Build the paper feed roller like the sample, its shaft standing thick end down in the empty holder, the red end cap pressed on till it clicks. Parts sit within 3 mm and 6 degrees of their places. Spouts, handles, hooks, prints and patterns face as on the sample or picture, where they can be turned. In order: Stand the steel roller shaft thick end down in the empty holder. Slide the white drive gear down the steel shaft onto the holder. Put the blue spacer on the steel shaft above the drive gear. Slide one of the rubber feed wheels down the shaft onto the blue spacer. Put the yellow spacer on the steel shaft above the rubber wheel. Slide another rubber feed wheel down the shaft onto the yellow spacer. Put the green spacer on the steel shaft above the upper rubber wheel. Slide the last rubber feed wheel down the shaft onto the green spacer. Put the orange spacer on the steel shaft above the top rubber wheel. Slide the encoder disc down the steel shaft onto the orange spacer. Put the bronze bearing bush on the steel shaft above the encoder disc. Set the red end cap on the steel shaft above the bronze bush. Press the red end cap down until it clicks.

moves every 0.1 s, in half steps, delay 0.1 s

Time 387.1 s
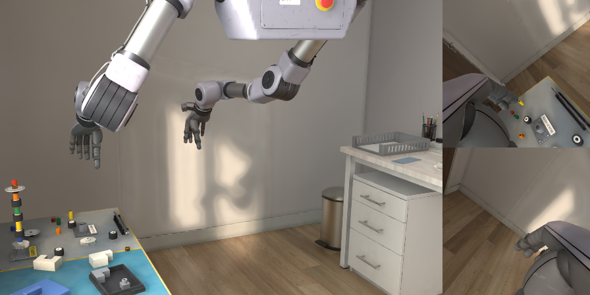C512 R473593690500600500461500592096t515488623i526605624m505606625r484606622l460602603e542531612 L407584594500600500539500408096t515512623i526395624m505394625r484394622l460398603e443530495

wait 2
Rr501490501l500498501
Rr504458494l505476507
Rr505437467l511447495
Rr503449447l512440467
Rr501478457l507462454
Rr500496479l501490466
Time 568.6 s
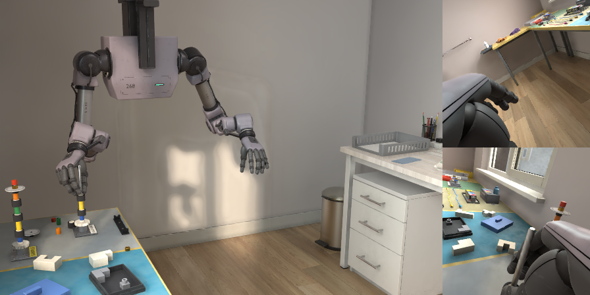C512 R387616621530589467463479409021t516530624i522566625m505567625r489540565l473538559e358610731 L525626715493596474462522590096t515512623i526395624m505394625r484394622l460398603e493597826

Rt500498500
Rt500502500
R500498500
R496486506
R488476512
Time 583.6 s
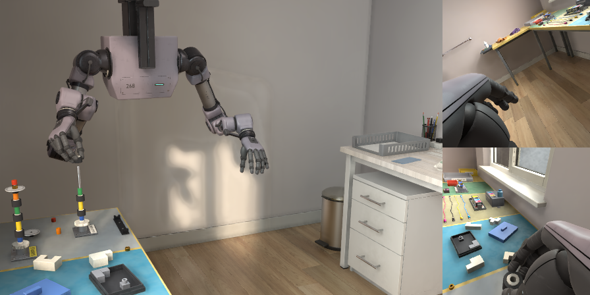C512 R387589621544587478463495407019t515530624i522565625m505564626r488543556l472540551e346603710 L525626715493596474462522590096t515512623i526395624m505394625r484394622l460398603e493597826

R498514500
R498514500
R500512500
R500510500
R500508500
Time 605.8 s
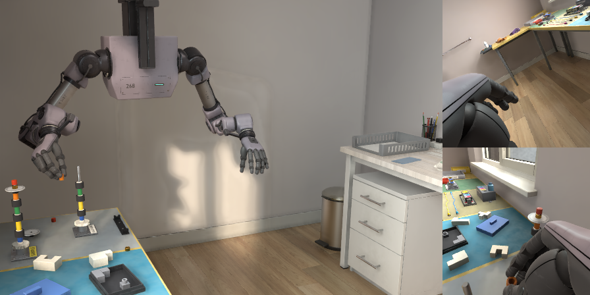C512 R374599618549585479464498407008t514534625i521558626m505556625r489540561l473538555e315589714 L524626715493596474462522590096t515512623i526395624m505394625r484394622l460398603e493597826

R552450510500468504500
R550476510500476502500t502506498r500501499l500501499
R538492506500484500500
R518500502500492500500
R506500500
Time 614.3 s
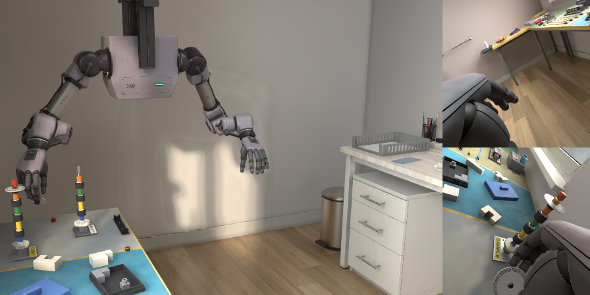C512 R359611616503600501497501400044t515516624i523575625m505576625r489540563l473538557e322591707 L525626715493596474462522590096t515512623i526395624m505394625r484394622l460398603e493597826

R546410514502492498500t500502500r500500503l500500502
R550412514502492498500i500499500r500500502
R558418512502490498500t500500501r500500502l500500502
R570438511502488498500t500501500i500499500
R554470504i500501500
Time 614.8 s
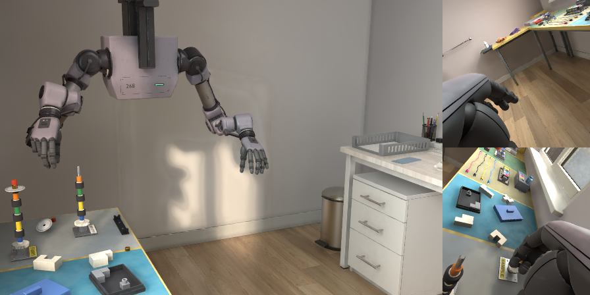C512 R371590619504600502504502400041t515518624i523574625m505574625r489540565l473538559e333592698 L524626715493596474462522590096t515512623i526395624m505394625r484394622l460398603e493597826

R526494502502496500500i500501500
hold
hold
hold
hold
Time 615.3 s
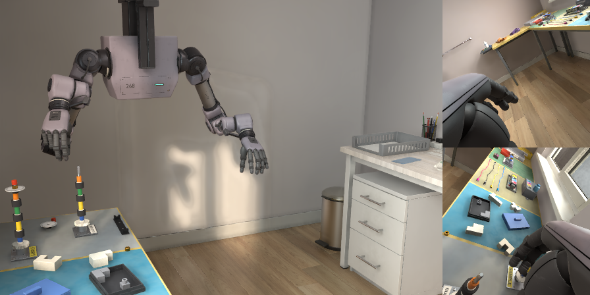C512 R378586620504600503508503400040t515519624i523575625m505574625r489540566l473538559e346594694 L524626715493596474462522590096t515512623i526395624m505394625r484394622l460398603e493597826

R500500500
R498506500500498500500t500496500i500504500m500504500
R494516502500494500500t500493500i501507500m500508500
R484534508498488502500t500490500i501510500m500510500
R474556512498480502500t500490500i501510500m500510500
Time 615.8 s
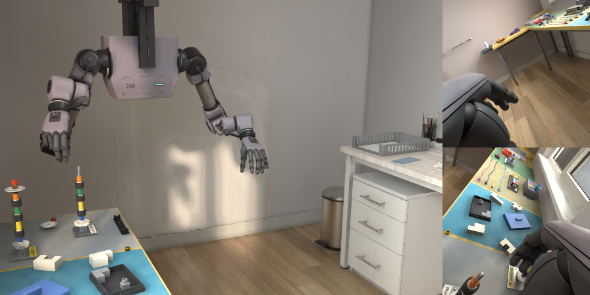C512 R377589620504600503511503401050t515514624i523580625m505580625r489540566l473538559e340594697 L525626715493596474462522590096t515512623i526395624m505394625r484394622l460398603e493597826

R466574516498474502500
R460586518498468502500i500503500
R460588520498466500500
R458590520498466500500
R458590520498468500500
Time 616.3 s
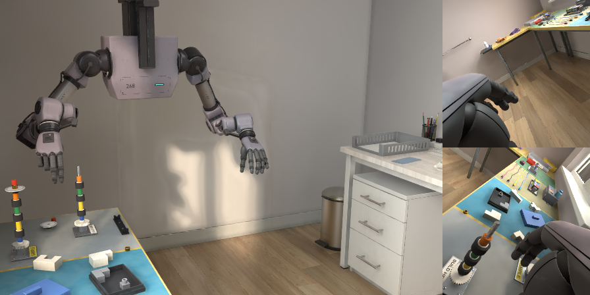C512 R369607624501600502534502406067t515506624i524588625m505588625r489540566l473538559e315587709 L525626715493596474462522590096t515512623i526395624m505394625r484394622l460398603e493597826

R458590518498468500500
R462588516498468500500
R466584514498470500500
R478568510498478500500
R490548506498484500500
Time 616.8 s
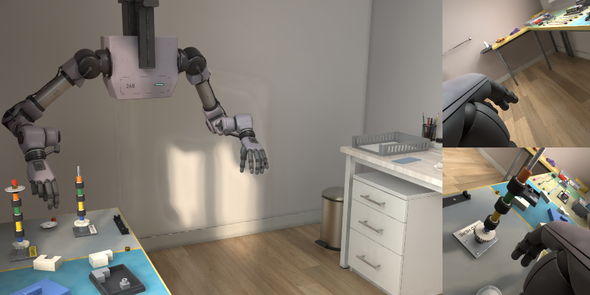C512 R358632629500600501561501421067t515506624i524588625m505588625r489540566l473538559e302578718 L525626715493596474462522590096t515512623i526395624m505394625r484394622l460398603e493597826

R498528502
R500510500500496500500
hold
hold
hold
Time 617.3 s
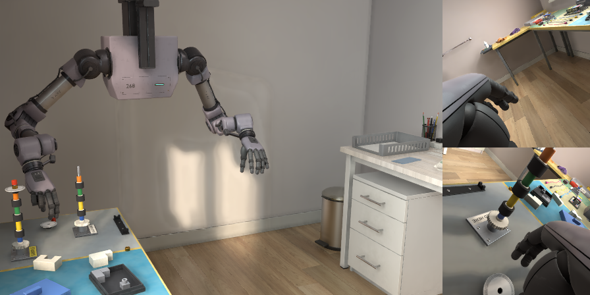C512 R357637629500600500566500425067t515506624i524588625m505588625r489540566l473538559e304580719 L525626715493596474462522590096t515512623i526395624m505394625r484394622l460398603e493597826

R500508498t500501500i500498500m500499500
R500520498
R500530500500500498500
R500534502
R500528500
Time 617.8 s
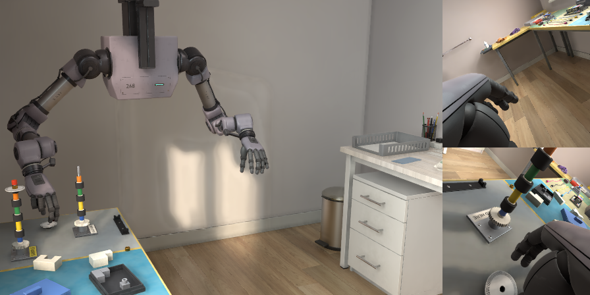C512 R357641629501600500566500425065t515507624i524586625m505587625r489540566l473538559e307584720 L525626715493596474462522590096t515512623i526395624m505394625r484394622l460398603e493597826

R500522500t500502500i500499500m500498500
R500516500t500506500i500495500m500495500
R500514500t500509500i499492500m500492500
Rt500510500i499490500m500490500
Rt500504500i500495500m500495500
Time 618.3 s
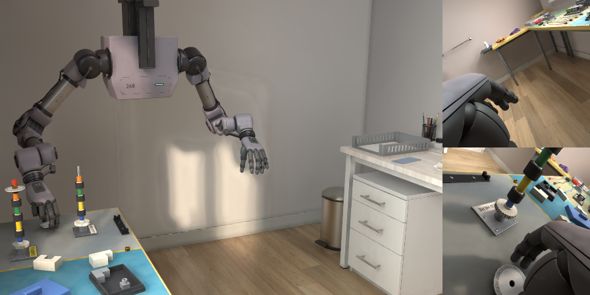C512 R357646629501600500566500425055t515512624i524582625m505582625r489540566l473538559e310587721 L525626715493596474462522590096t515512623i526395624m505394625r484394622l460398603e493597826

Rt500503500i500496500m500495500
Rt500502500i500499500m500500499l500500499
Rr500500498l500500498
hold
Rt500504500i500499500m500498501r500501498l500500498
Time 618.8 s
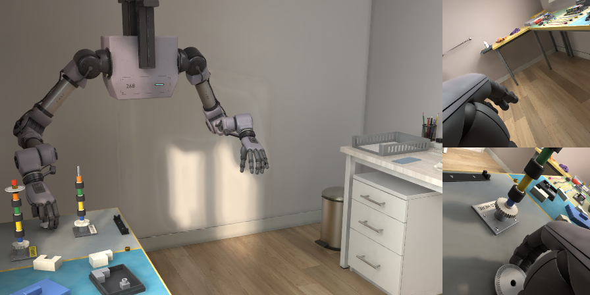C512 R357647629501600500566500425047t515515624i523577626m505578625r489540565l473538558e310587721 L525626715493596474462522590096t515512623i526395624m505394625r484394622l460398603e493597826

hold
hold
hold
R500494500
R500488500
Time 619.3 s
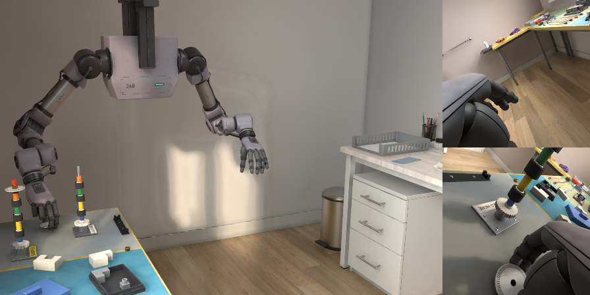C512 R357646629501600500566500425047t515516625i523577626m505578626r489541563l473538557e310587721 L525626715493596474462522590096t515512623i526395624m505394625r484394622l460398603e493597826

R500482500
R500480500
R500480500
R500486500
R500492500
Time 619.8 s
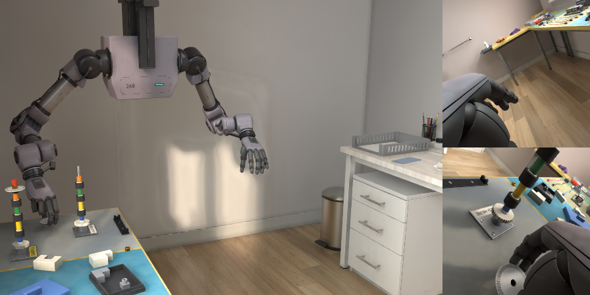C512 R357642629501600500566500425047t515516625i523577626m505578626r489541563l473538557e307584720 L525626715493596474462522590096t515512623i526395624m505394625r484394622l460398603e493597826

hold
hold
R500484498498502500500
R502466496498506500500
R510440490500512500500
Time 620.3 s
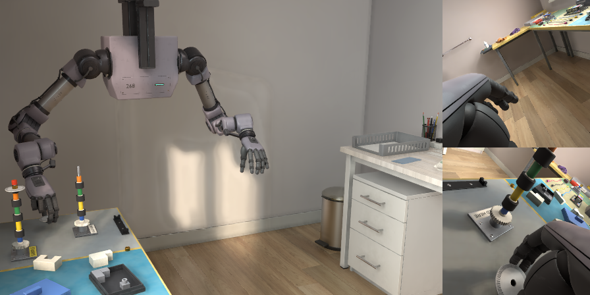C512 R357639629501600499565499424047t515516625i523577626m505578626r489541563l473538557e305581720 L525626715493596474462522590096t515512623i526395624m505394625r484394622l460398603e493597826

R522420482500514500500
R532404474498514500500
R534400474498512500500
R534398478498510500500
R534398484500508502500
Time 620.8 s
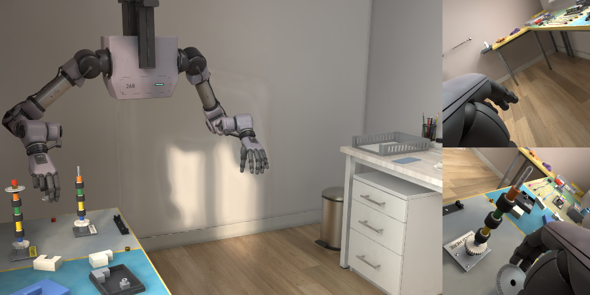C512 R363619624501600498557498418047t515516625i523577626m505578626r489541563l473538557e304577713 L525626715493596474462522590096t515512623i526395624m505394625r484394622l460398603e493597826

R536396486
R538400488500502500500
R542400492498500500500
R548410496498498502500
R562450500498492502500
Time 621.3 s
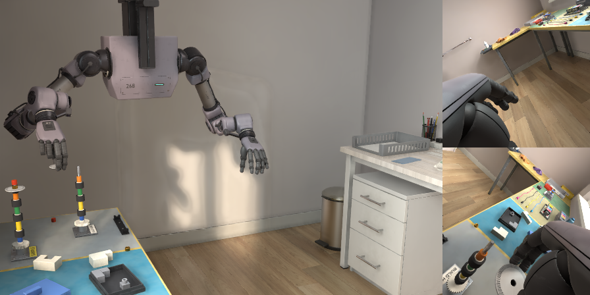C512 R373592621500600497553498415047t515516625i523577626m505578626r489541563l473538557e312579700 L524626715493596474462522590096t515512623i526395624m505394625r484394622l460398603e493597826

R572492503496486502500
R560518502498486502500
R538522500498490502500
R514514498498494502500
hold
